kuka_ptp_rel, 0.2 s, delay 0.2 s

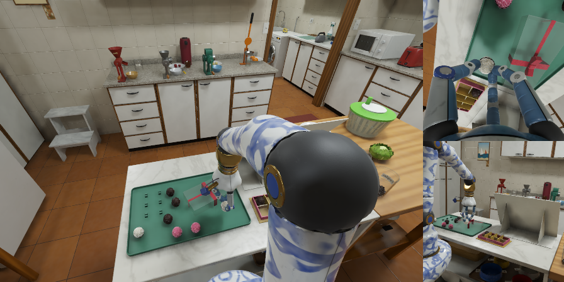R joints -4 5 -6 122 2 53 -2, 405 -10 90, 0 1 -100, 100 -3 0, 14, tips 0 -35 146, 5 2 147, -5 1 147. Torso joints 493. Base. Camera 24 130 651, 77 -19 -61, -24 -97 0

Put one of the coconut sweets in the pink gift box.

PTP_REL {A1 4.58, A2 2.63, A3 -2.69, A4 -3.27, A5 1.03, A6 0.81, A7 -7.75}
GRIP(21.9)
